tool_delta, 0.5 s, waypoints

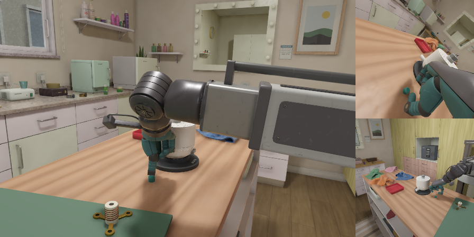R -52 250 556, 4 100 5, -2 -5 100, 16, tips 17 23 104, 17 72 106, 6 36 86, -9 31 77, -18 33 68. Base. Camera 284, 1 22 98, 100 -3 0

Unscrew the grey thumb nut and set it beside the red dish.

R500500497500500500506t501494507i499508509m499507512r500500500l501500503 B500500500
